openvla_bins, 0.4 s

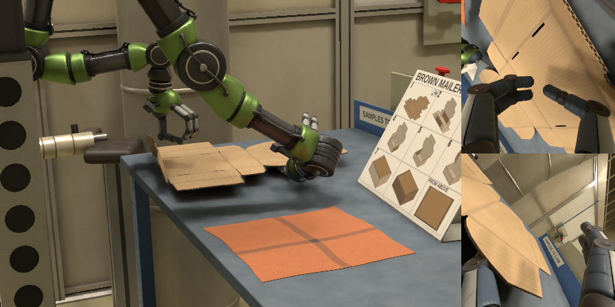R 163 -25 1920, -4 -40 92, 44 -83 -34, 126, tips 0 -76 145, 12 74 146, -12 74 147. L -116 -31 1975, 48 87 -8, -69 44 58, 13, tips 0 16 130, 12 -14 130, -12 -14 131. Base. Camera 536, -4 -97 -25

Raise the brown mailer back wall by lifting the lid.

128 128 128 128 128 128 255 128 128 128 128 128 128 128 128 128 132 156 136 127 132 128 26 128 128 128 128 128 128 128 128 128 128 128 128
